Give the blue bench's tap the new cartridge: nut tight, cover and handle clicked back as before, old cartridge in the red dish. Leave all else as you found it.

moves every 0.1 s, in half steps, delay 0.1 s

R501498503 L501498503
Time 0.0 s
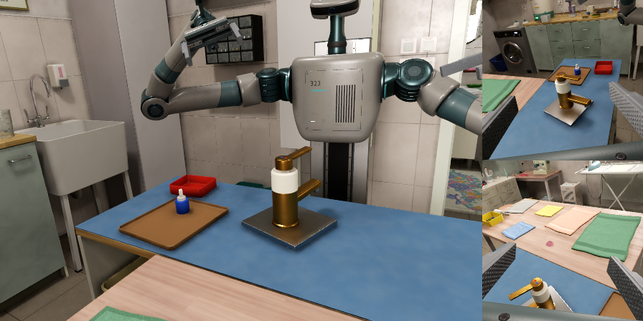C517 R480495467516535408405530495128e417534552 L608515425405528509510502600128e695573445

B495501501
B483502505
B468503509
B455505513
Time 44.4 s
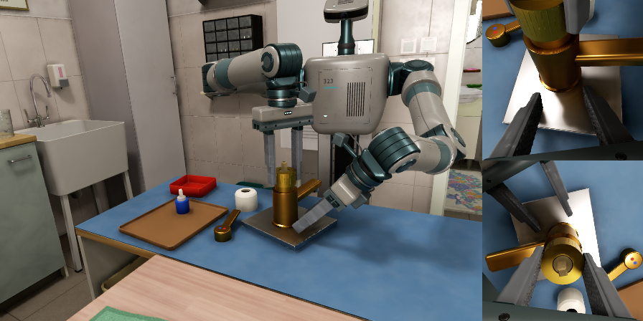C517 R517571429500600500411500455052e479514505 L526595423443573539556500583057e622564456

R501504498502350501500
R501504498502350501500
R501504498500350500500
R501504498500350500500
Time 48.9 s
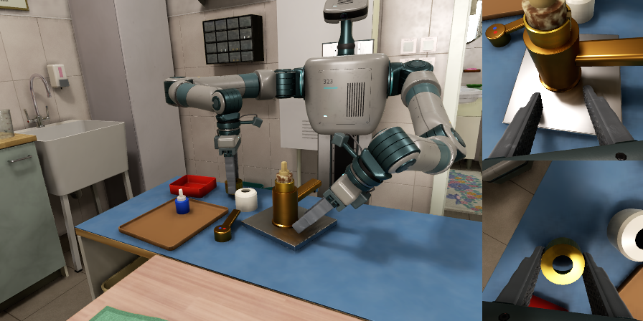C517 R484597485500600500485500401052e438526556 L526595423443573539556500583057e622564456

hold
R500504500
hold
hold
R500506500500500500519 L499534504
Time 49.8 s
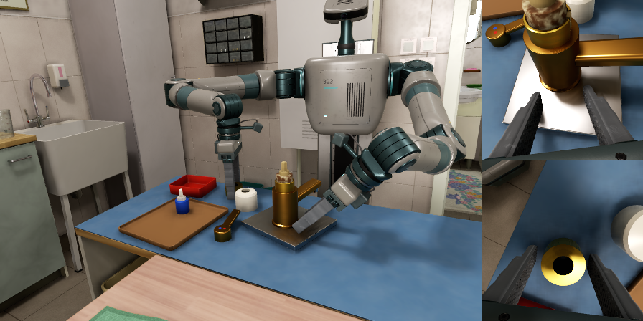C517 R484600485500600500482500402071e438527556 L526595423443573539556500583057e622564456

R504428493500516494500 L499546502
R512422483498528489500
R520422473496536486500
R529430457495542484500
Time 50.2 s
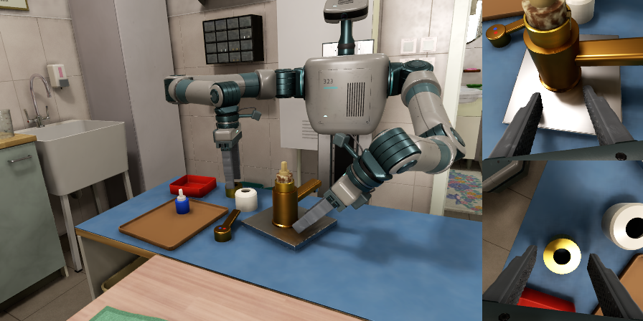C517 R485590484503600499475500403071e438523556 L526595423443572539556500583057e622564456

R536436445495544484500
R541442436493546483500
R542444432491546484500e515478467
R543448430491546484500e519474464
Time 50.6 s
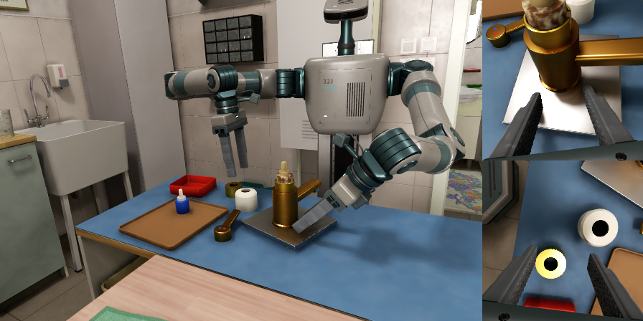C517 R490579477511599494453500412071e440520553 L526595423443572539556500583057e622564456

R543450428490546486500
R544454426488546485500
R545456424487546487500
R544458422486548487500
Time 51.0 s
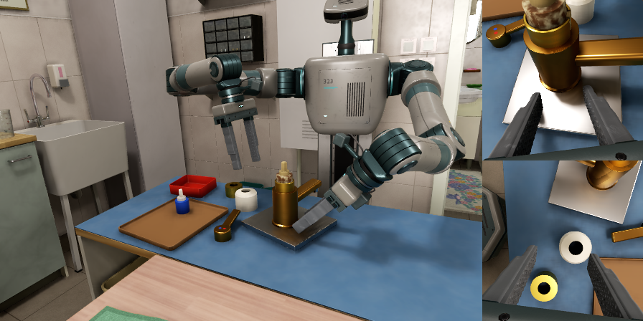C517 R497571466516598485432500426071e442516547 L526595423443572539556500583057e622564456

R544462420485546489500
R544466420485546489500
R545470418484546490500
R545474418484546492500
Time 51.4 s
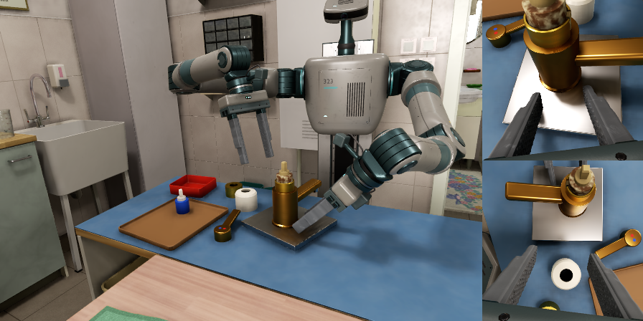C517 R504564454517595474416500446071e446514541 L526595423443572539556500583057e622564456

R543478417482546492500
R544480416481546494500
R541484417481546494500
R539492422482546496500
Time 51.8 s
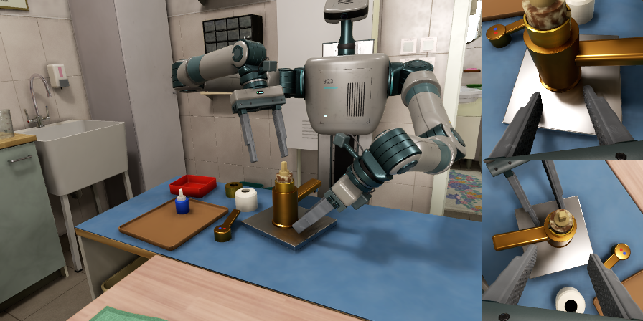C517 R511560441513591461405500469071e451512533 L526595423443572539556500583057e622564456

R531504433482544498500
R521522450484540499500e529502464
R514538465484538499500e519508475
R505546480e513518481
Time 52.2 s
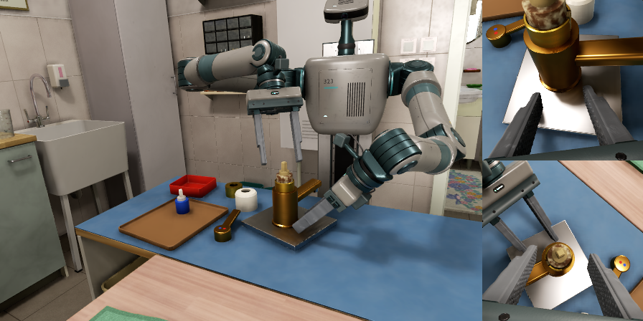C517 R516560430503587451400500494071e457511525 L526595423443572539556500583057e622564456

R501546490494516500500e506520489
R499534496e502518494
hold
R499508497
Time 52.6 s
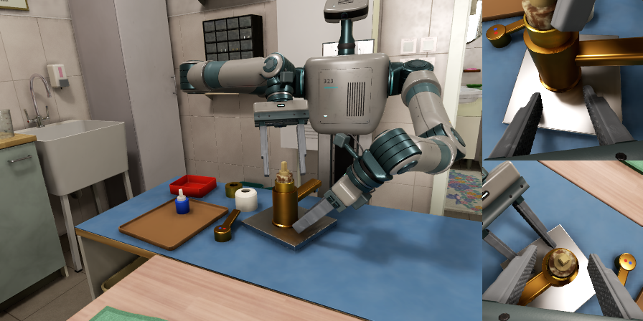C517 R517567427497585447400500505071e459513523 L526595423443572539556500583057e622564457

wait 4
R499502497
hold
hold
R499502497500500500460
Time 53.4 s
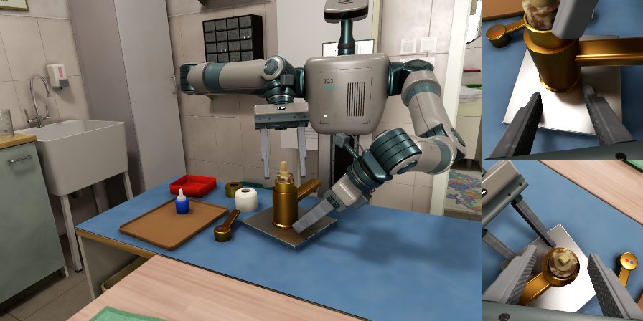C517 R517568427497585447400500506071e459514523 L526595423443572539556500583057e622564457

R499502497500500500460
R499502497500500500460
R499502497500500500464
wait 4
R499496497
R499482497
R499466497
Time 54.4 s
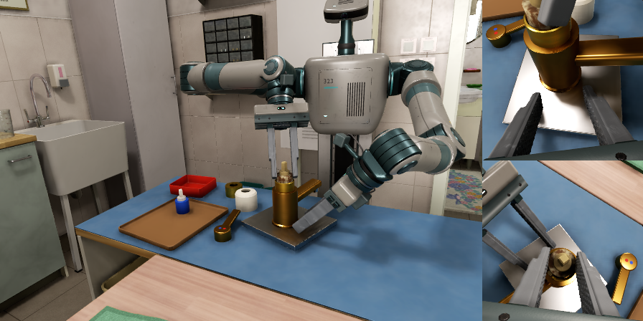C517 R517568427497584447400500506036e459514523 L526595423443572539556500583057e622564457

R499448497
R500434500
R500432500
R490436509498502499500
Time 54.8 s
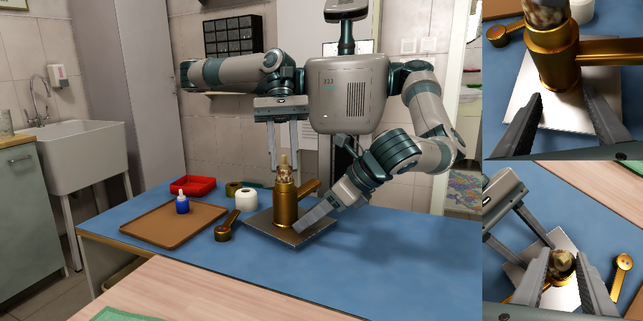C517 R517562427497585447400500506036e459511523 L526595423443572539556500583057e622564456

R475448523
R454460543501506498500
R431480567500506500500e446492570
R413500587502508501500e434504589
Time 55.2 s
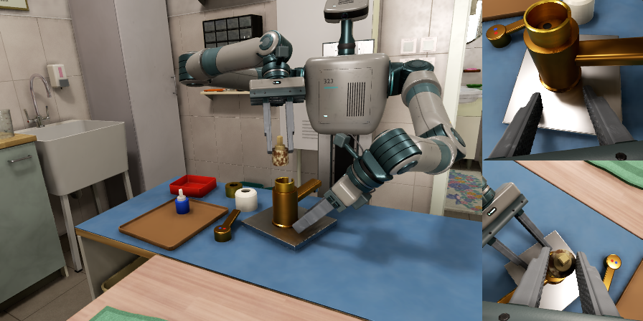C517 R514552430496584446400500507036e457506526 L526595423443572539556500583057e622564457

R404512596502508501500e428510605
R400518601503508499500e430516613
R400522601503508499500e435520617
R400530601502508501500e437528624
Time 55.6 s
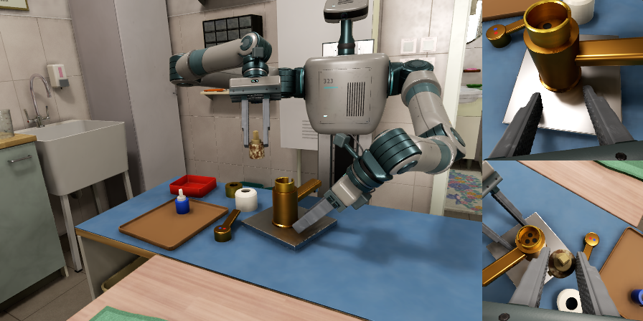C517 R500552445494584446401500511036e447507542 L526595423443572539556500583057e622564456

R401536599502508501500e445532623
R403546598502508501500e450538627
R404552596502510501500e459538626
R407560593502510501500
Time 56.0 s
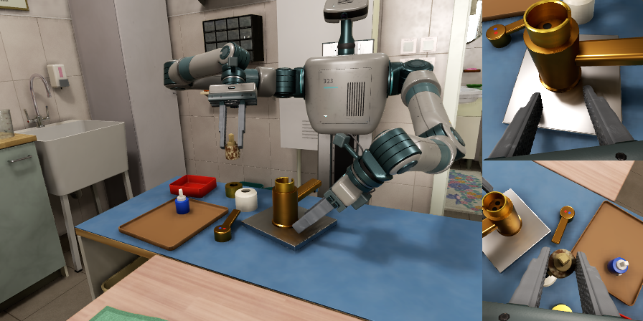C517 R484557461492584447401500516036e437512562 L526595423443572539556500583057e622564457

R410566592500508500500
R413572589501508498500
R415574589503508499500
R415576587502508501500
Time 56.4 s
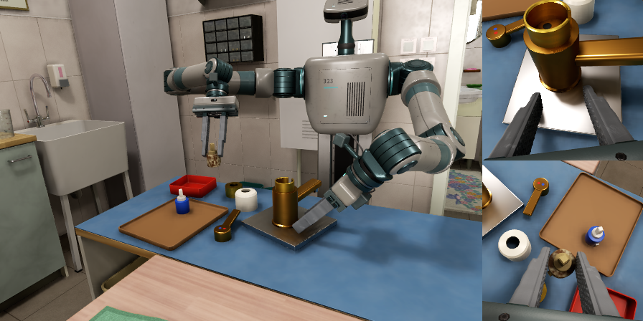C517 R469567476489584447402500520036e432519583 L526595423443572539556500583057e622564456

R415574587502508501500
R425572578502508501500
R438568563500508500500
R458564543
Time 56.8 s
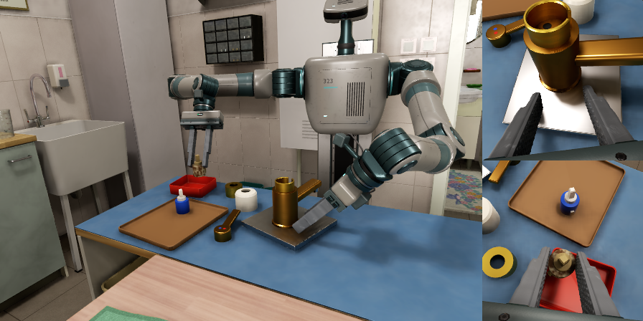C517 R456579490487584448403500525036e432525603 L526595423443572539556500583057e622564456

R474562527500506500500
R485554514
R494546506
R497532501
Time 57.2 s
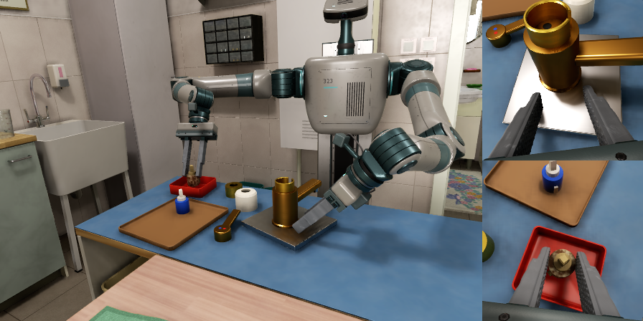C517 R451589496485584448404500528036e433528611 L526595423443572539556500583057e622564456

hold
hold
hold
hold
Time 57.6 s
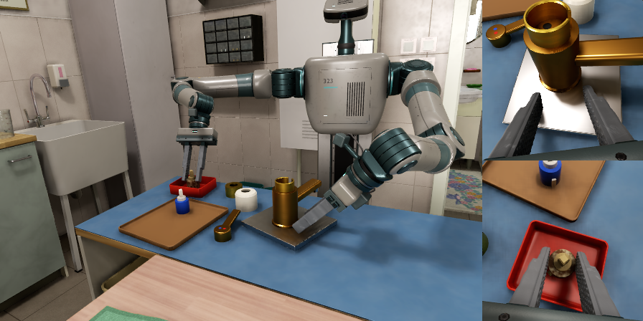C517 R450592497485584448404500528036e433528611 L526595423443572539556500583057e621564456

R501506498500500500513 L499544504
R501502498 L499542504
R501490498 L499538504
R501468496502496501500 L499536504
R505450498507480498500 L499534502
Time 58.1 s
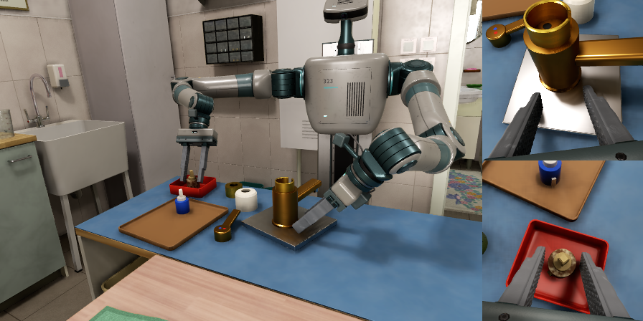C517 R450593497485584448404500528049e433529611 L526595423443572539556500583057e622564456

R508438494511460498500 L499532502
R509438486515440499500 L499530502
R510448478517428499500e495480460 Le498512506
R509464461521420501500e492476430
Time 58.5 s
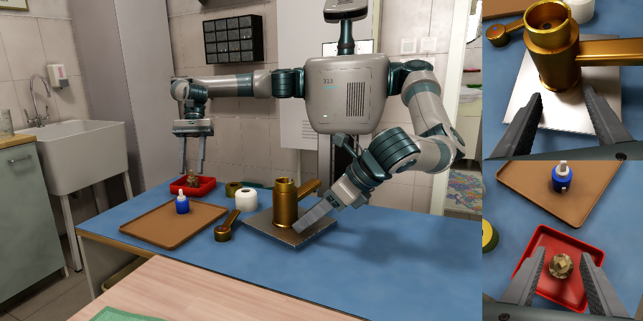C517 R451584496494587451401500511049e433527611 L526595423443573539556500583057e622564456

R510476446522416503500
R508484433523410506500
R506488428522404510500
R503492423521402513500
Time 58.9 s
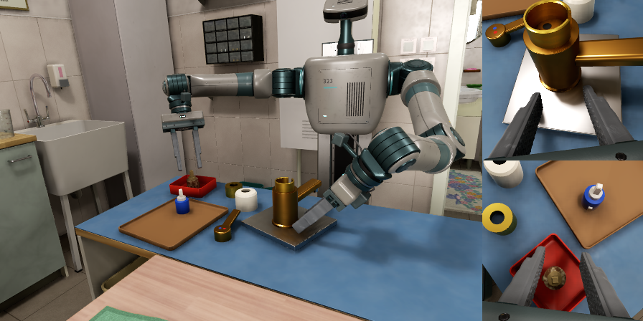C517 R452580489513592464406500467049e432523597 L526595423443573539556500583057e622564456

R501494422519400517500
R499496423516400520500
R497496423514400522500e538478350
R494496424511400523500
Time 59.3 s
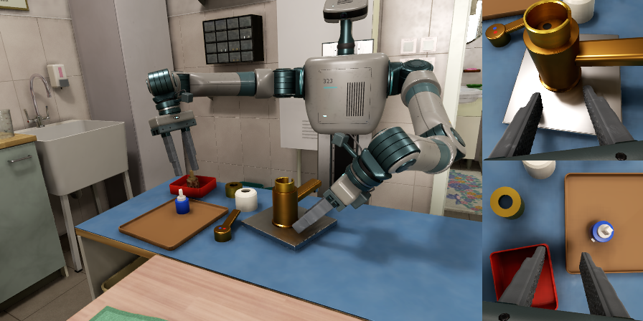C517 R452578477520597484436500423049e434521572 L526595423443573539556500583057e622564456

R492496423508402526500
R491498427506410525500
R491500434502418524500
R492506449500432519500
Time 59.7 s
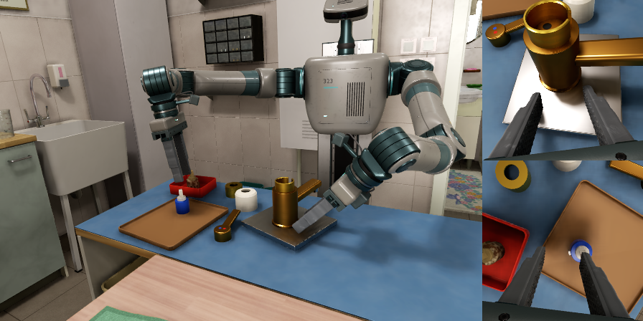C517 R450578465512599498485500401049e441517551 L526595423443573539556500583057e622564456

R495512465499446516500
R496520480498458512500
R498522489497466509500
R498518495498476506500
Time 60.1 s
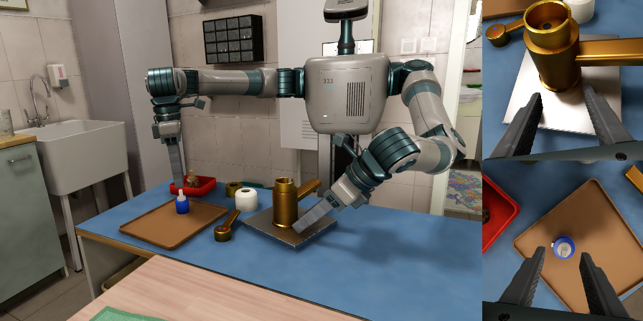C517 R449579458503600501518500402049e445517542 L526595423443573539556500583057e622564456

R499512497
hold
R501502498
hold
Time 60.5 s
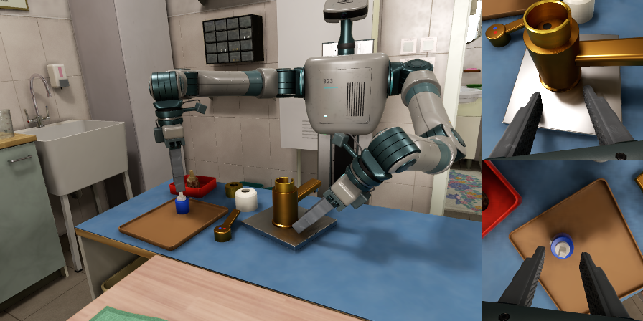C517 R449582457501600500529500404049e445518542 L526595423443573539556500583057e622564456

hold
hold
hold
R503498499
hold
hold
R502500501
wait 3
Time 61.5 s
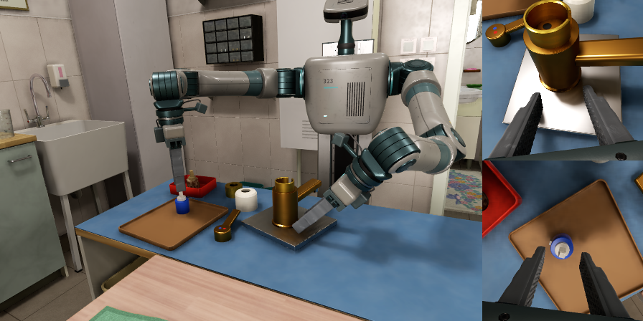C517 R449581458501600500529500404049e445518542 L526595423443573539556500583057e622564456

R501508498500506500483
R500516500499512502500
R500526500499516502500
R500530500500518500500
R500530500
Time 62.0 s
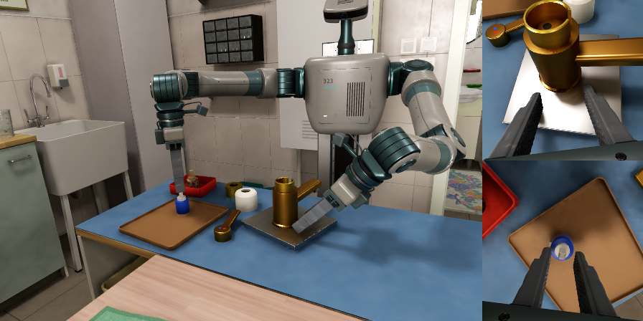C517 R449583458500600500524500403032e445519543 L526595423443573539556500583057e622564456

R500526500500508500500
R500518500
hold
hold
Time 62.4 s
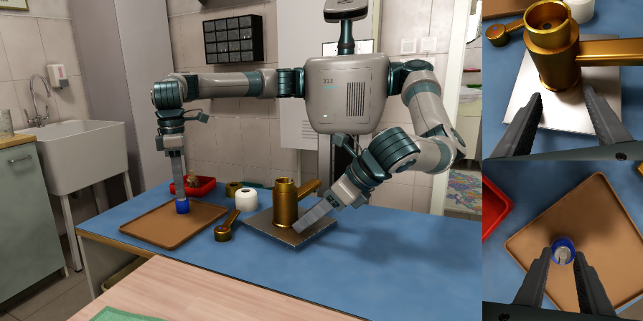C517 R449588458500600500518500402032e444521543 L526595423443573539556500583057e622564456

R503502499
hold
hold
R501500498500500500468
hold
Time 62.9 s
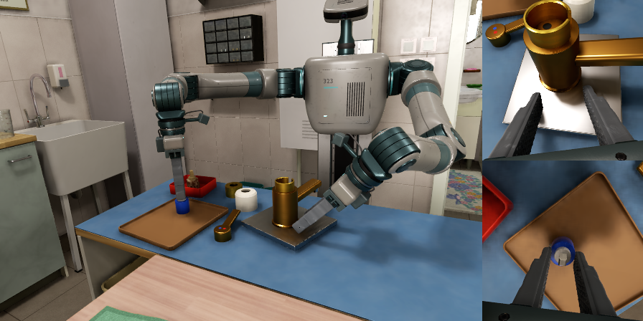C517 R449588458500600500518500402032e444521543 L526595423443573539556500583057e622564456

hold
hold
R500496500
R500484500
R503466499500504500500
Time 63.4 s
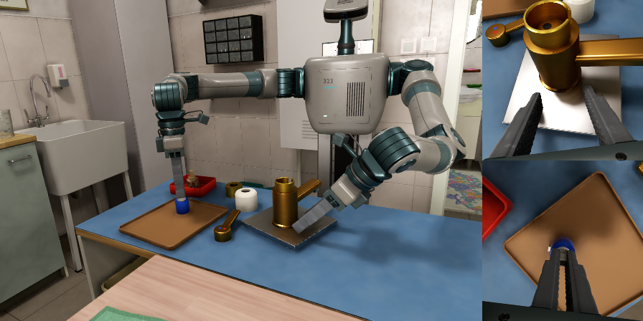C517 R449588458500600500518500402009e444521543 L526595423443573539556500583057e622564456

R515440494502514501500e511466487
R532420486502528501500e518456477
R562412474502538501500e528452461
R589414463500544500500e536456451
